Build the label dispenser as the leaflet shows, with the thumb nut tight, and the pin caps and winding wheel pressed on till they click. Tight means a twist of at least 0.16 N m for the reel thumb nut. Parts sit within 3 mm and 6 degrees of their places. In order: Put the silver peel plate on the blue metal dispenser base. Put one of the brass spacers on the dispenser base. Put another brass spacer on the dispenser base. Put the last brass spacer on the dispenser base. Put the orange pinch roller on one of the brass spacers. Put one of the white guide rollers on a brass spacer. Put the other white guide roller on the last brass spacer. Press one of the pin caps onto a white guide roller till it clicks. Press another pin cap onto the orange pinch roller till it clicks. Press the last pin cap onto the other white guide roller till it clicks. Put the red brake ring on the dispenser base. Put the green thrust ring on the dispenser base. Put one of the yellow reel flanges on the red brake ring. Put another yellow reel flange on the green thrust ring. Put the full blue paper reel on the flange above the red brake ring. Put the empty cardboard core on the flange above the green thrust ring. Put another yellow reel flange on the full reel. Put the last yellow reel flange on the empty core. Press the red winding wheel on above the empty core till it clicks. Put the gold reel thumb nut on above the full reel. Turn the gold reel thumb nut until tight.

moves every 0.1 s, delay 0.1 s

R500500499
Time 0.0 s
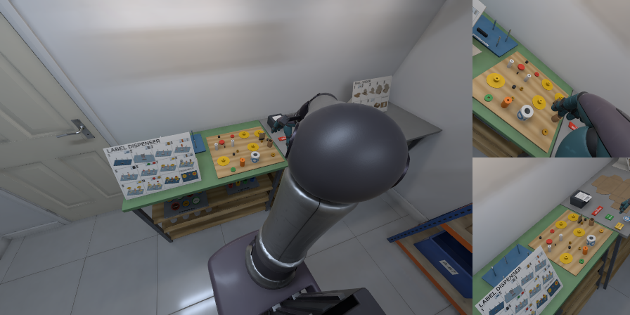C549 R548612376500600500462500593096t515488623i521606624m504606625r487607622l472604602e527530277

B503502500
B509507498
B519513497
B528520495
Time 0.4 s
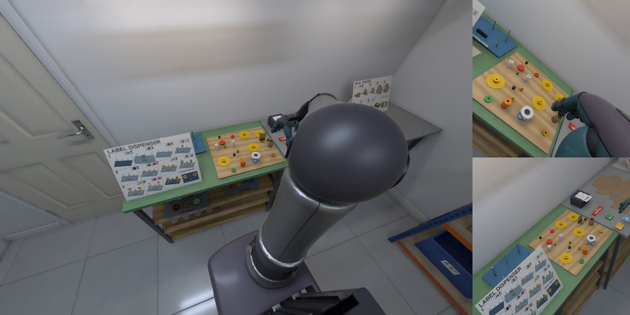C548 R548612376500600500462500593096t515488623i521606624m504606625r487607622l472604602e527530277

R497500502 B536526494
B543530493
B548533492
B551536491
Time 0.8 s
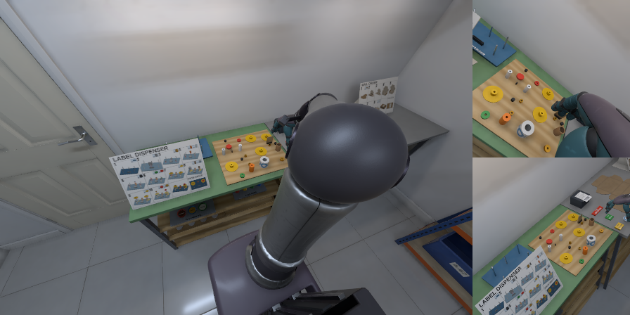C548 R548612376500600500462500593096t515488623i521606624m504606625r487607622l472604602e529530276

B552537491
B552537492
B551535492
B547533492
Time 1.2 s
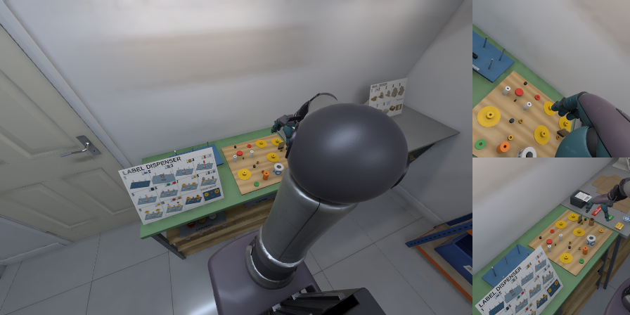C549 R548612376500600500462500593096t515488623i521606624m504606625r487607622l472604602e530530275

B542529493
B535525494
B527519495
B519513497
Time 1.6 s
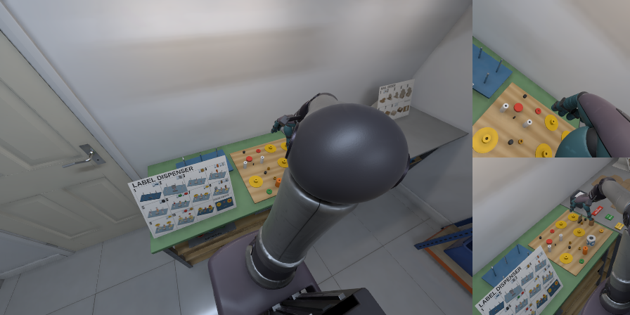C549 R548612376500600500462500593096t515488623i521606624m504606625r487607622l472604602e529530275

B510507499
hold
hold
hold
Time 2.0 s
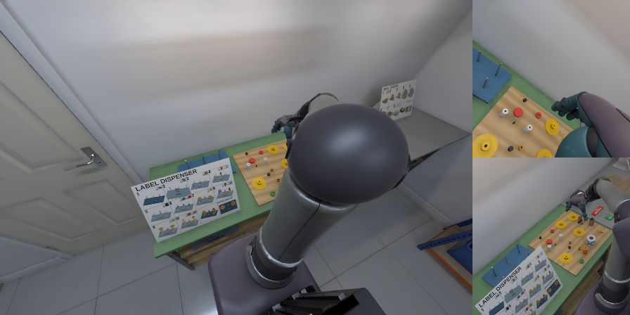C549 R548612376500600500462500593096t515488623i521606624m504606625r487607622l472604602e527530276

hold
hold
hold
hold
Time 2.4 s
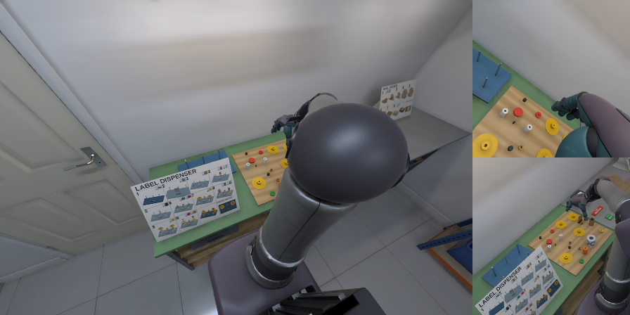C549 R548612376500600500462500593096t515488623i521606624m504606625r487607622l472604602e527530277

R500500499
R500505499e500506500
R500514499e500515500
R501523499e500522501
R501528500e501525502
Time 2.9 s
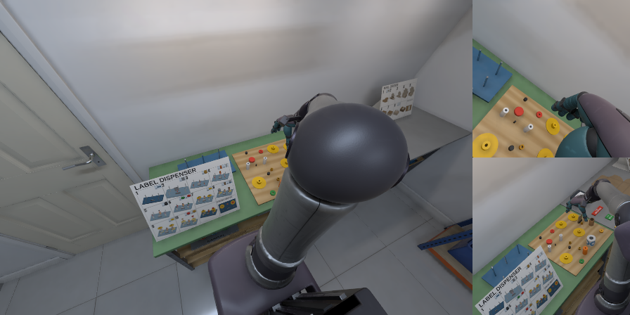C549 R548613376500600500462500593096t515488623i521606624m504606625r487607622l472604602e527529277

R500529500e501525502
R500525499e500525500
R500517499e499522498
hold
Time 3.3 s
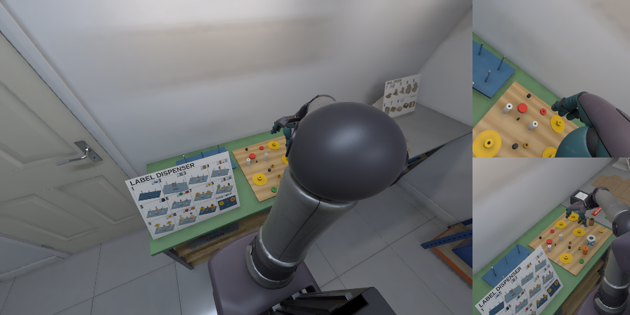C549 R548614376500600500462500593096t515488623i521606624m504606625r487607622l472604602e527529277

hold
hold
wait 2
Rr500499500
Ri501500500m501500500r500480501l501492504
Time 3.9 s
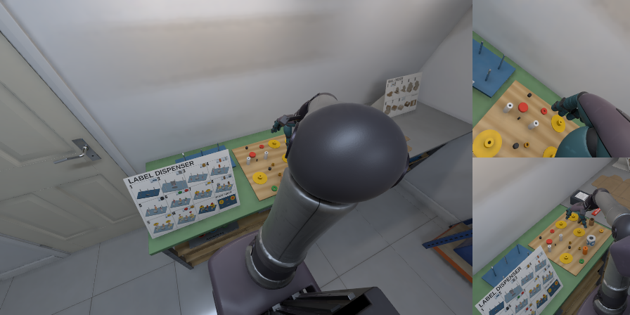C549 R548612376500600500462500593096t515488623i521606624m504606625r487607622l472604602e527530277

Ri502500500m502500500r501448487l503463506
Ri502500500r502438457l507439486
Rr502459447l506447460
Rr502487461l504474456
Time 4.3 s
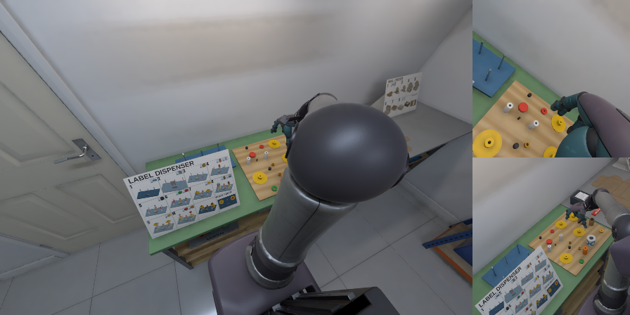C549 R548612376500600500462500593096t515488623i523605624m506606625r489544594l476551600e527530277

Rr501499488l500497474
Rr500500498l500500492
R502499501t500505501i500493501m500494500r500500497l501500495
R508496508t500512501i500485501m500488500
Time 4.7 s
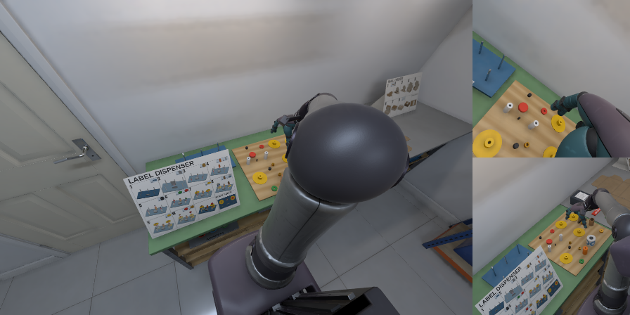C549 R548612376500600500462500593096t515488623i523605624m506606625r490540569l478539563e527530277

R516495518t500513501i501486501m500488500
R526504531t500513500i501489500m500488500
R533516539t500512500i500489500m500488500
R537527543t500513500i500489500m500488500
